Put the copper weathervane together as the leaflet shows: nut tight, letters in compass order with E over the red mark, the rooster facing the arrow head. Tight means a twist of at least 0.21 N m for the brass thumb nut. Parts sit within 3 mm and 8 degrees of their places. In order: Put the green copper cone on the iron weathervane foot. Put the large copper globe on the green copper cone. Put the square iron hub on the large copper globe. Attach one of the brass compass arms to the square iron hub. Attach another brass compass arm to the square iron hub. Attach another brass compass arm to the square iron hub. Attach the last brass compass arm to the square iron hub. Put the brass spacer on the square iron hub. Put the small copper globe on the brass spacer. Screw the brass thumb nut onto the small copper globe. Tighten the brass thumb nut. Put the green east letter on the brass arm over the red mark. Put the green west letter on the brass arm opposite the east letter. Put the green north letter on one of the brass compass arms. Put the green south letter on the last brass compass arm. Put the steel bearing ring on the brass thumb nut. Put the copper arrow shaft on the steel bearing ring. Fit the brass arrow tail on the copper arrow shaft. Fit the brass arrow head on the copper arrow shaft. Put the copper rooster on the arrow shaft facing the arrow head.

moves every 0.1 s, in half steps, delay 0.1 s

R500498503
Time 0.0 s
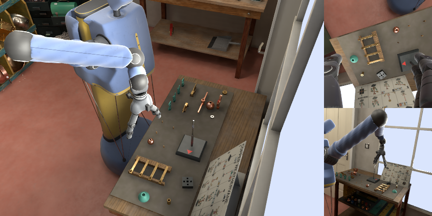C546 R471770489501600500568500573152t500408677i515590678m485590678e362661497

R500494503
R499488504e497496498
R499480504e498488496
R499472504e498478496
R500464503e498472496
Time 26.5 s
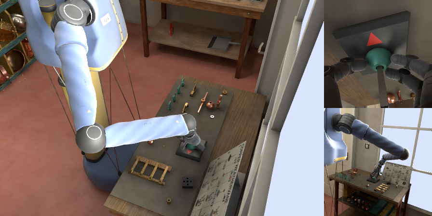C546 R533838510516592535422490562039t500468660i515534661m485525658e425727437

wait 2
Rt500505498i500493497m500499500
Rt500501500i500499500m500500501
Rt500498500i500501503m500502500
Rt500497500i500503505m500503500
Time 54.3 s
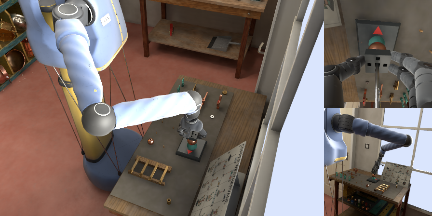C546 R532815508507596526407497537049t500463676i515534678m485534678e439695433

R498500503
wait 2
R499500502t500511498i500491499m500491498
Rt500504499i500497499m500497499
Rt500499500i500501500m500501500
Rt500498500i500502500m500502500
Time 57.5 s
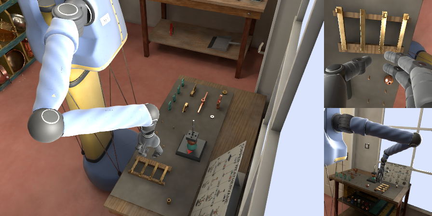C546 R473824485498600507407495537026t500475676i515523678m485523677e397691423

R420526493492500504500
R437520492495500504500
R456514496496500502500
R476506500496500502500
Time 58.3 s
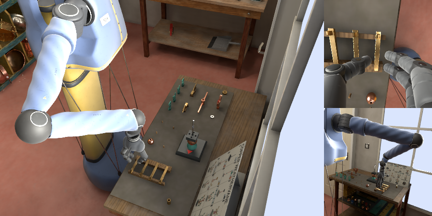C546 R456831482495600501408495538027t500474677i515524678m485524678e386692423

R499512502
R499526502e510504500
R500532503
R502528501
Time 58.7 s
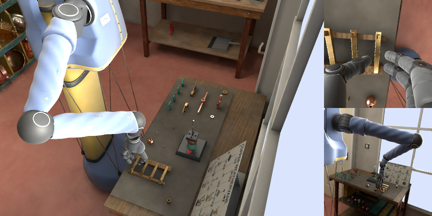C546 R456834482495600501408495538027t500474677i515524678m485524678e387693423

R499526502
R498520503
R498510503
R499502502
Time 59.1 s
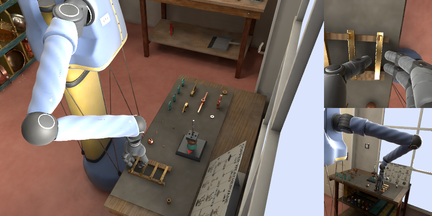C546 R456841481495600501408494538027t500474677i515524678m485524678e390695423

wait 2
Rt500504500i500497500m500497500
Rt500505500i500496500m500496500
Rt500505500
Rt500505500i500496500m500496500
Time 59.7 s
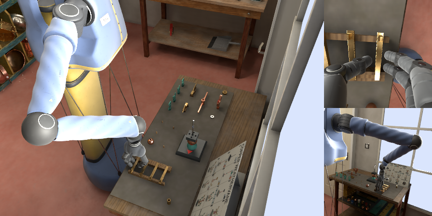C546 R456841481495600501408495538023t500477677i515522678m485522678e390695424

Rt500505500i500496500m500496500
Rt500505500i500496500m500496500
Rt500505500i500496500m500496500
Rt500505500i500496500m500496500
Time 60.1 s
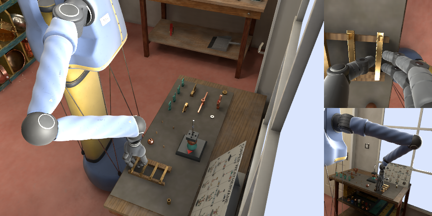C546 R456841481495600501408495538014t500482677i515518678m485518678e390695424

Rt500501500i500496500m500496500
Rt500504498i500497499m500498499
Rt500513494i500491496m500491496
Rt500522489i500485493m500485493
Rt500524488i500483493m500483493
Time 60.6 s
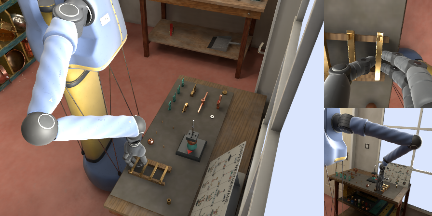C546 R456841481495600501408495538007t500485676i515515678m485515677e390695424

Ri500483493m500483493
hold
Rt500522489
hold
R498492503
R498476503
R500458503500502500500
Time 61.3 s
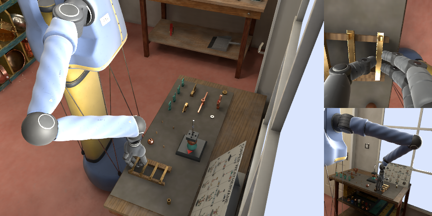C546 R456841481495600501408495538006t500486676i515515677m485515677e390695424

R505444506500506500500
R516438511500512500500
R543440523500530500500
R568448538497548500500
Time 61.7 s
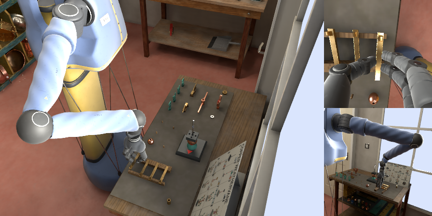C546 R458830482496600502410495543006t500486676i515515677m485515677e387692423

R584456544497558500500e582502501
R587458546500560500500e583498504
R587456546500560500500e583498507
R583456549498560499500e585500511
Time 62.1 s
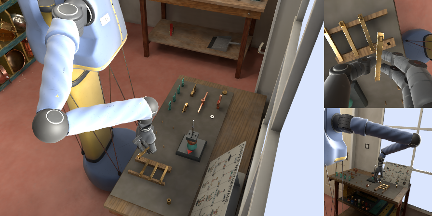C546 R474820491497600503433496574006t500486676i515515677m485515677e402692424

R584456547498562499500
R583458546500562500500
R585458545500562500500
R584458547500560500500
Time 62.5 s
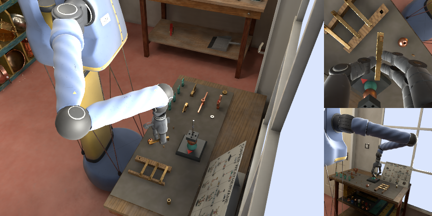C546 R492812501499600504473496596006t500486676i515515677m485515677e421692427

R586458548502560501500e583478521
R583460546502560501500e586460524
R573476539500552500500e572478523
R553500532500540500500e551508521
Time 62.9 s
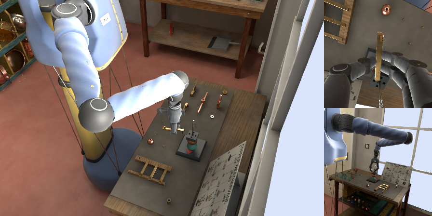C546 R508804510500600505512495599006t500486676i515515677m485515677e440687432

R529520518501522498500e524516512
R508532506
R499522502
hold
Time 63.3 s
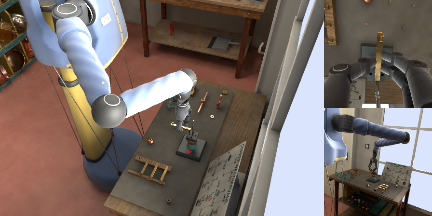C546 R518807515501600505535495593006t500486676i515515677m485515677e448689436

hold
hold
hold
R498500506500506500500
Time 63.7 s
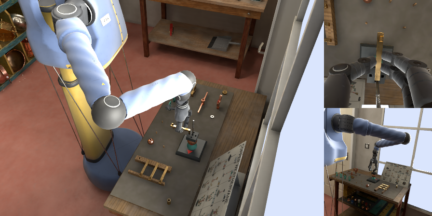C546 R518808515502600505535495593006t500486676i515515677m485515677e448690436

R500502507500510500500
R501502508501508498500
R501502508500506497500
R499506504
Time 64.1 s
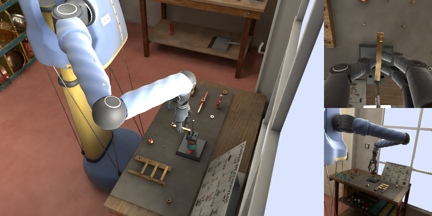C546 R518809516502600506540494592006t500486676i515515677m485515677e448691436

R500506503500502500500
R500506503
R500506503
hold
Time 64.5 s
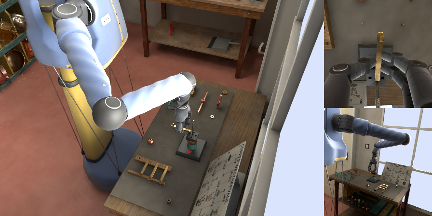C546 R519811516503600506541494591006t500486676i515515678m485515677e448692436

Rt500521490i500482492
hold
hold
R499504502
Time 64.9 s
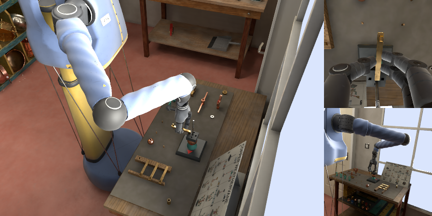C546 R519812516503600506541494591006t500486676i515515677m485515677e448692436

R499512502
R499516502
R500514503
R500506503
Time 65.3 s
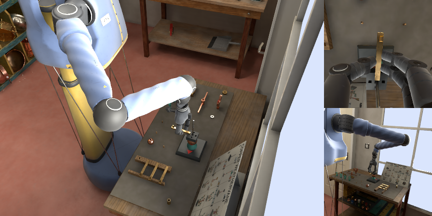C546 R519815516502600506541494591006t500486676i515515677m485515677e448694437

hold
hold
hold
Rt500511496i500491497m500491497
Rt500499500i500499500m500499500
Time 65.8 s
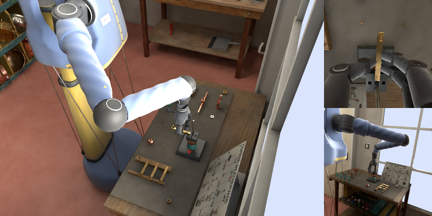C546 R519815516503600506541494591006t500486676i515515677m485515677e448695437

Rt500499500i500501500m500501500
Rt500498500i500503500m500503500
Rt500497500i500504500m500504500
Rt500492500i500507500m500508500
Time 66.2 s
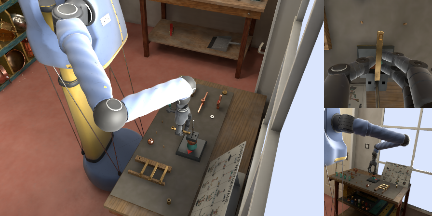C546 R519816516503600506541494591011t500483677i515517678m485517678e448695437

R498498503t500492500m500506500
hold
hold
hold
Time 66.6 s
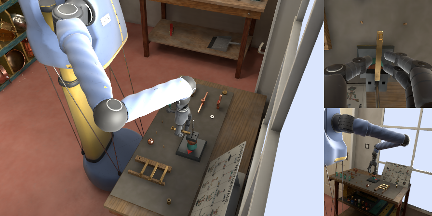C546 R519816516503600506541494591025t500475677i515523678m485523678e448695437

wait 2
R499474502t500499500i500501500m500501500
R498454499499496502500
R488450482497480500500
R476462461497462500500e461468480
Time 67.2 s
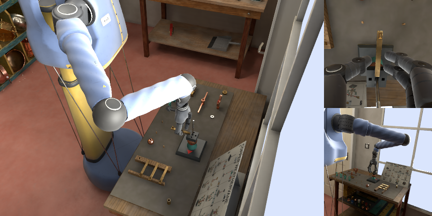C546 R519812516503600506541494591026t500475677i515524678m485524678e448692436

R467484443500444500500e444472475
R462504429499434502500
R460516425499430502500
R461516426500428500500
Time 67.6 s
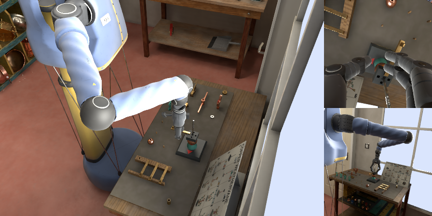C546 R513808504501600505504495600027t500474677i515524678m485524678e438687431

R460516428500428500500
R458516427498428499500e444488485
R458516427500428500500
R461516426500430500500
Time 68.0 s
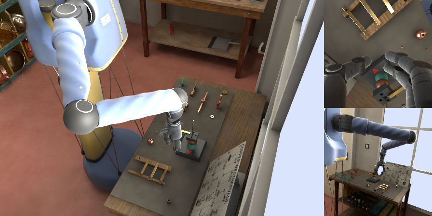C546 R505812487498600504453495588027t500474677i515524678m485524678e425685427

R460526425500430500500
R462536432500434500500
R471552448499448502500
R481562467500466500500e499518502
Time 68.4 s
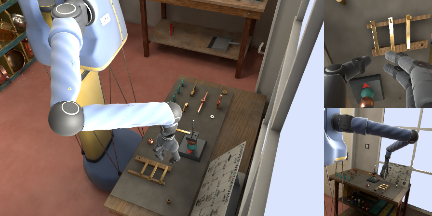C546 R497818471496600503416494553027t500474677i515524678m485524678e414685425

R490556486500482500500
R495542497
R498520503
hold
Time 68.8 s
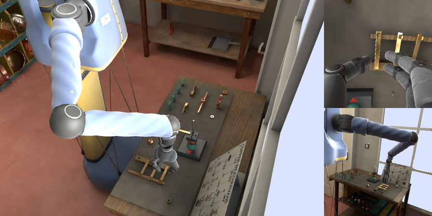C546 R495830466494600503408493538027t500474677i515524678m485524678e415689425

hold
hold
R499518502
R497538500498500499500
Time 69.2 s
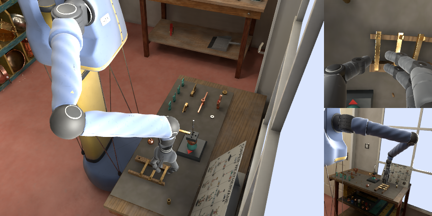C546 R494831466495600502408494539027t500474677i515524678m485524678e415689425

R499544502
R500534500
R498518503
R498504503
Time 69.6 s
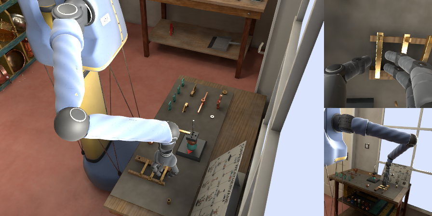C546 R495839465495600502408494539027t500474677i515524678m485524678e417693426

hold
hold
Rt500504500i500496500m500497500
Rt500505500i500495500m500496500
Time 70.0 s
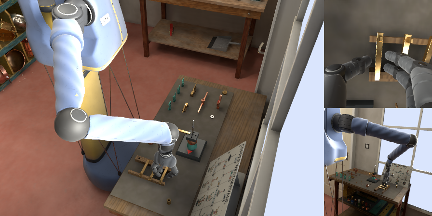C546 R494841465495600502408495539027t500474677i515524678m485524678e417694426

Rt500505500
Rt500505500i500495500m500496500
Rt500505500i500495500m500496500
Rt500505500i500495500m500496500
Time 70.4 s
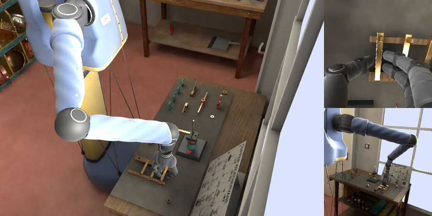C546 R494841465495600502408495539018t500480677i515519678m485520678e417694426

Rt500505500i500495500m500496500
Rt500505500i500495500m500496500
Rt500499500i500500499m500496501
Rt500502499i500498499m500501500
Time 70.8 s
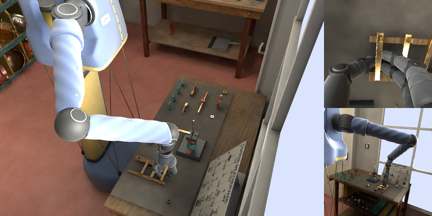C546 R494841465495600502408495539009t500484677i515516679m485516678e417694426

Rt500510495i500491496m500494497
Rt500520491i500485494m500488494
Rt500525488i500480492m500482492
Ri500481492
Rt500522489
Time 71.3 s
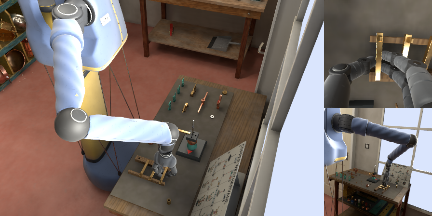C546 R494841465495600502408495539006t500486676i515515678m485515677e417694426

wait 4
R499494502
hold
hold
hold
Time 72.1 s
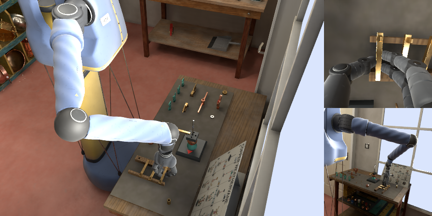C546 R494840465495600502408495539006t500486676i515515678m485515677e417694426

R498476503
R499452504e489476495
R502434504500498500500
R505426506500496500500
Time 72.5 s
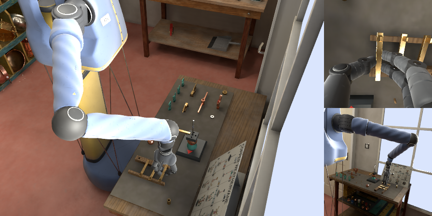C546 R494836465495600502408495539006t500486676i515515678m485515677e416691426

R515414513500486500500
R529406521500474500500
R547408533500462500500e543462505
R559416544500452500500
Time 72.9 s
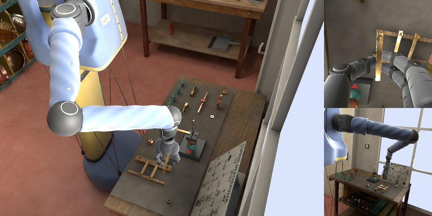C546 R499816468496600501403496526006t500486676i515515678m485515677e414684425

R569422548499446502500
R568426550499444502500
R569426548498444499500
R568424550500442500500
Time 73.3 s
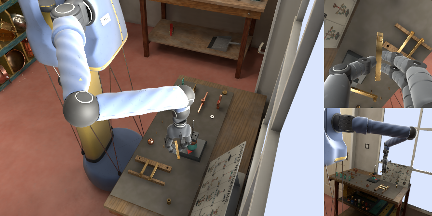C546 R513800478496600499401496486006t500486676i515515678m485515677e428677428

R568424550500442500500e573458524
R569426551500444500500e574456530
R568428550499444502500e575458533
R568430550499444502500e574456537
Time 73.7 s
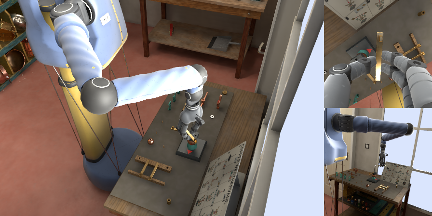C546 R527785489497600497416496446006t500486676i515514678m485515677e443668433

R574430552500440500500e578426545
R571450552499440502500e583412556
R563498546497448500500e580448554
R547552538497460500500e566508539
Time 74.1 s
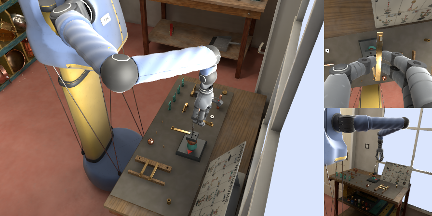C546 R543774500497600495447494416006t500486676i515514678m485515677e461653444

R525590520500478500500e546544522
R507602505
R496602499
R494592501
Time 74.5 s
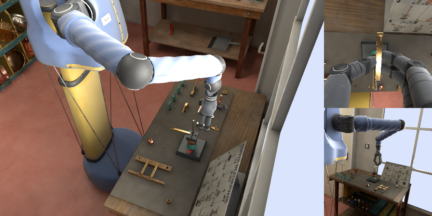C546 R548793503497600494459493409006t500486676i515514678m485515677e472658451

R495572504e506564499
R497550505e501552496
R497524505
hold
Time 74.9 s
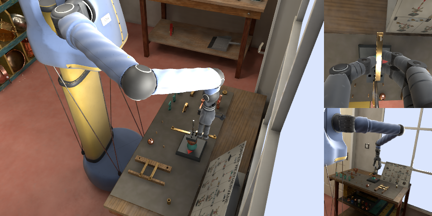C546 R548807504497600494459494409006t500486676i515514678m485515677e474670451

hold
hold
R498502503500500497500
R497506505
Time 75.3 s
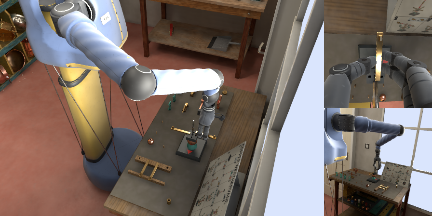C546 R548808504498600494459494409006t500486676i515514678m485515677e474670451

R495508507
R498506506
R497506505
R498504503
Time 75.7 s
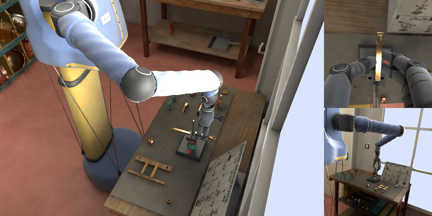C546 R547810504499600494459494409006t500486676i515514678m485515677e474672451

hold
hold
hold
R498504503
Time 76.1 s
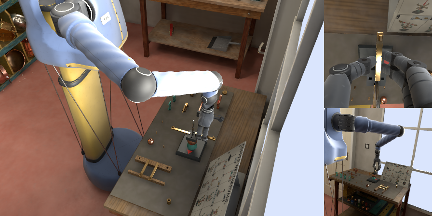C546 R547811504499600494459494409006t500486676i515515678m485515677e474672451

R498512503
R499516502t500521490m500482492
R499514502
hold
